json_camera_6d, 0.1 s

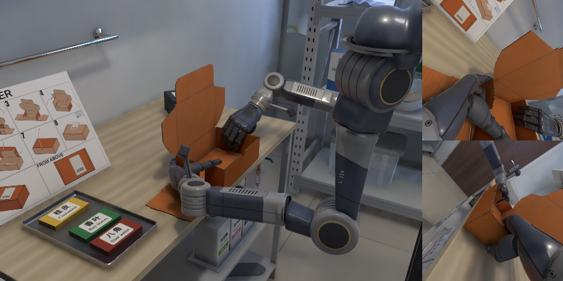R 76 22 1327, -40 84 37, -47 16 -87, 6, tips 16 35 123, 20 55 124, 4 56 124, -12 58 121, -28 61 109. L -43 62 1162, 45 -30 84, 87 -7 -49, 88, tips 15 25 118, 26 -115 120, 5 -40 64, -10 -37 58, -21 -37 55. Base. Camera 1372, 2 -90 -43
{"right": {"position": [0.076, 0.022, 1.327], "rotation": [0.785, 0.520, -0.337, -0.475, 0.156, -0.866], "gripper": 0.006, "thumb": [0.016, 0.035, 0.123], "index": [0.020, 0.055, 0.124], "middle": [0.004, 0.056, 0.124], "ring": [-0.012, 0.058, 0.121], "little": [-0.028, 0.061, 0.109]}, "left": {"position": [-0.043, 0.062, 1.162], "rotation": [-0.208, -0.952, -0.224, 0.869, -0.075, -0.489], "gripper": 0.088, "thumb": [0.015, 0.025, 0.118], "index": [0.026, -0.115, 0.120], "middle": [0.005, -0.040, 0.064], "ring": [-0.010, -0.037, 0.058], "little": [-0.021, -0.037, 0.055]}, "base": [0.000, 0.000, 0.000]}

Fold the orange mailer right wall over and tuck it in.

{"right": {"position": [0.074, 0.021, 1.325], "rotation": [0.708, 0.649, -0.278, -0.469, 0.137, -0.872], "gripper": 0.000, "thumb": [0.016, 0.044, 0.121], "index": [0.021, 0.056, 0.124], "middle": [0.004, 0.054, 0.123], "ring": [-0.012, 0.057, 0.121], "little": [-0.028, 0.058, 0.109]}, "left": {"position": [-0.040, 0.065, 1.165], "rotation": [-0.215, -0.950, -0.228, 0.863, -0.075, -0.500], "gripper": 0.085, "thumb": [0.013, 0.025, 0.118], "index": [0.025, -0.113, 0.122], "middle": [0.005, -0.040, 0.064], "ring": [-0.010, -0.037, 0.058], "little": [-0.021, -0.037, 0.055]}, "base": [0.000, 0.000, 0.000]}
